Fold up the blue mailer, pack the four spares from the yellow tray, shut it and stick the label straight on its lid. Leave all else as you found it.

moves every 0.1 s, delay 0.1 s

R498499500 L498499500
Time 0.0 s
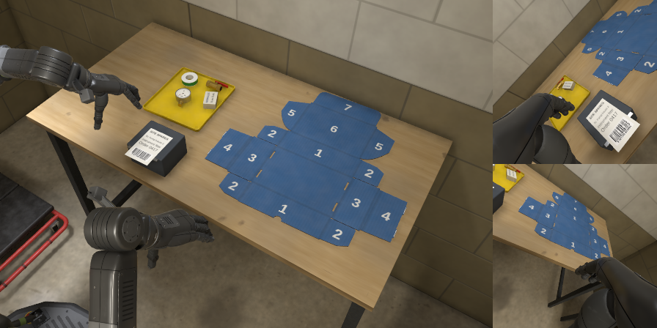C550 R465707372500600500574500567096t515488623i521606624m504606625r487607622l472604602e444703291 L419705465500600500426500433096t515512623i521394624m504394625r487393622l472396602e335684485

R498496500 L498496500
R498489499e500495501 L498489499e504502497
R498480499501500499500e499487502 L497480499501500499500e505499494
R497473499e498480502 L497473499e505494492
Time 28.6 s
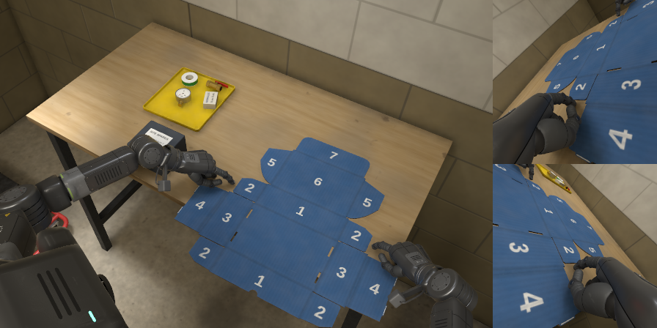C550 R587755384495598520473479594000t533578595i529610621m505540564r490538559l478538554e571700281 L475754445520598505406520473000t532422594i529391622m506460564r491462559l478463555e381708392

R492499503 L506500495
L505500496i501499500
R496499501 L503500497
R497495501 L502496497500501500500i504496498
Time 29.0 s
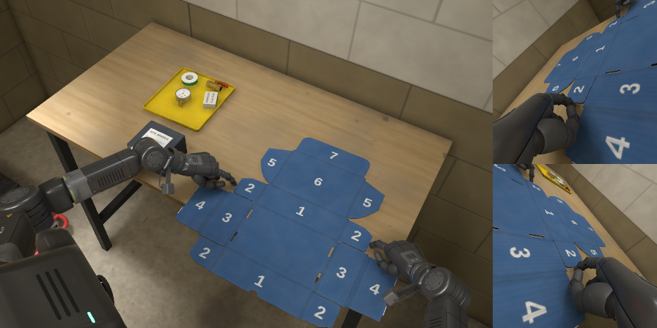C550 R585755385495598521474479594000t533578595i526607622m505540564r490538559l478538554e571700281 L477755444520598506406521472000t532422594i526393622m506460564r491462559l478463555e382708392

R497491501i503503499e503492502 L502492497
R497487501i504505499 L502488497i505495498
R496485500i505506498 L502485497i505493498
R494485501503499501500i505507498 L504484496501501497500i505492497
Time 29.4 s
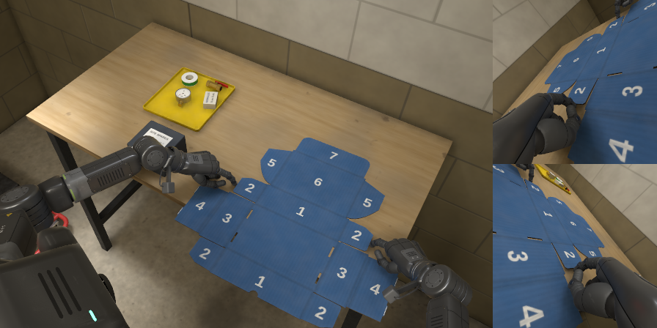C550 R585752385495598520474479594000t533578595i526605623m505540564r490538559l478538554e572698281 L478753444520598506406521473000t532422594i527395623m506460564r491462559l478463555e381707392

R491484503506498502500 L507483495502501493500i505492497
R488485505509498503500i505507497 L510484493503501490500i505492497
R485487506511499503500 L512486491503501490500i505491496
R488493505508499503500 L510492493502501493500i504491496
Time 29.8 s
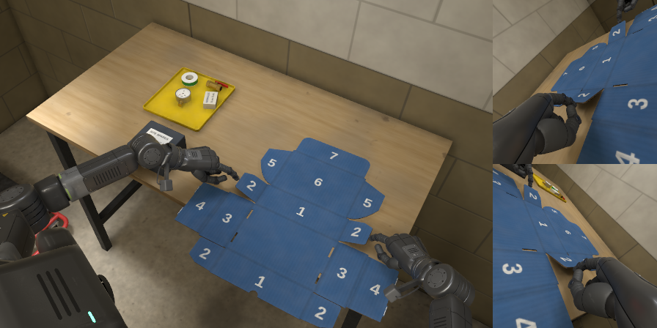C550 R583746386493596527474472592000t533578595i528606623m505540564r490538559l478538554e573698278 L480747443528596508408529473000t532422594i528393622m506460564r491462559l478463555e379707392

R494499503503499501500i504507497
R504503498495499499500 L496503503499501504500
R512508492490499497500i502502499 L487508507497500509500
R514515491490499497500i501500500 L484515508497500509500i500502501
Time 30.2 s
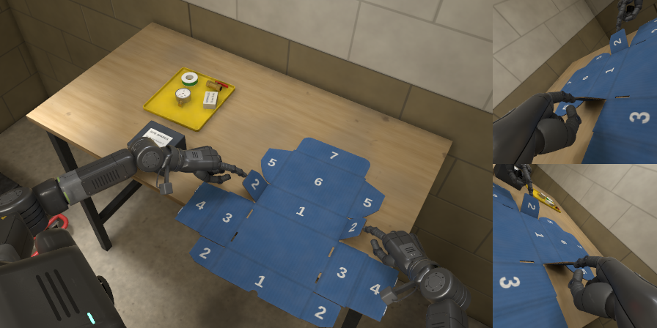C550 R581744388491594533475466590000t533578595i531615619m505540564r490538559l478538554e572699277 L482745442533594510410534474000t532422594i532383618m506460564r491462559l478463555e379708391

R512519493495500498500i499497501 L487519506i498505502
R506524495505500501500i497496502 L492523503502501496500i497506503
R504525496512500503500i497496502 L495524501504500488500i498503502
R502518497511500503500i498497501 L497518500503500489500i498503501e495515489
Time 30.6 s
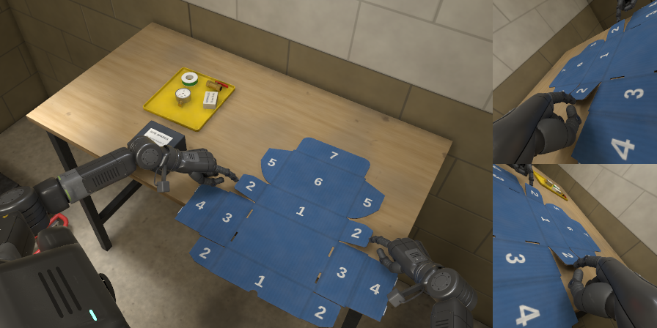C550 R586752385492596527473472592000t533578595i531613620m505540564r490538559l478538554e571701279 L477752445527596507408528474000t532422594i530388620m506460564r491462559l478463555e379709390

R501506499 Le498505496
R500499500
hold
hold
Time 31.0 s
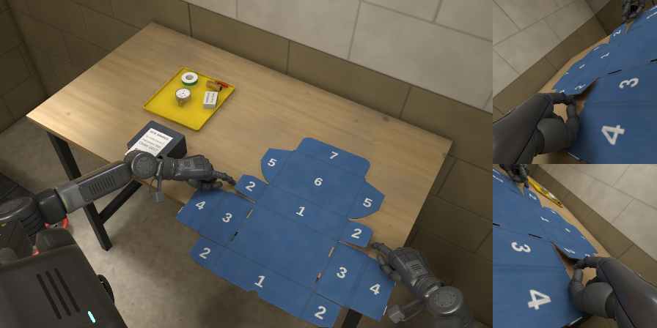C550 R586757385490593536474463589000t533578595i529610621m505540564r490538559l478538554e569707278 L477757445537593510411538475000t532422594i528391621m506460564r491462559l478463555e377713388

R495498502501500500500 L504499497501500499500
R491497504503500501500 L508499494501499498500
R487491507505500501500 L512493492501500495500
R487484507507500502500e501500495 L512484493502500494500
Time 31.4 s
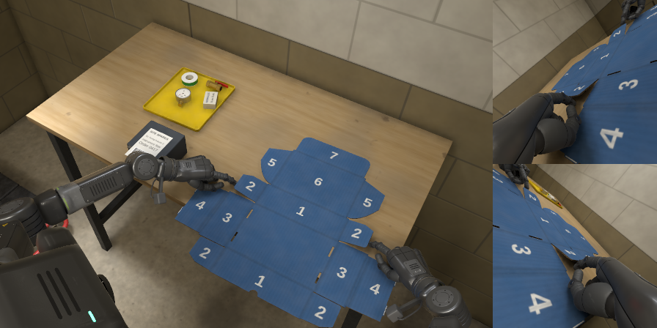C550 R585756386489592537474461589000t533578595i529610621m505540564r490538559l478538554e569707278 L478757444537592511411539475000t532422594i528391621m506460564r491462559l478463555e378714387

R485480508507500502500 L514479492502500494500
R482481509505500501500 L516480490502500495500
R478483511 L520483488i501500500
R475485513 L524486486
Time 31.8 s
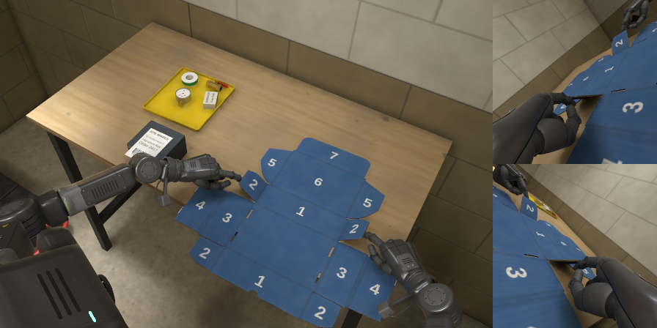C550 R579750389487589545476454585000t533578595i529609621m505540564r490538559l478538554e569707276 L484750442544589513415546475000t532422594i528391621m506460564r491462559l478463555e378714387

R472491515 L527490484
R468495517498500500500 L530494482499500501500
R466500517490499498500 L531498480497500509500i501499500
R467504516482499495500i500501500e503468533 L531503480495500516500
